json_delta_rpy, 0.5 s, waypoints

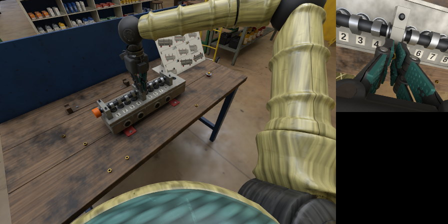R 661 -119 178, 1 0 -100, 29 -96 1, 7. Base. Camera 124 -31 571, 63 -26 -73, -38 -92 0

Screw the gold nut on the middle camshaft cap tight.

{"arm": {"position": {"x": -0.4, "y": -0.9, "z": 0.2}, "rotation": {"roll": 0.6, "pitch": 0.0, "yaw": -31.8}, "grip": 0.00}, "base": {"forward": 0.3, "left": 0.0, "turn_left": 0.0}}
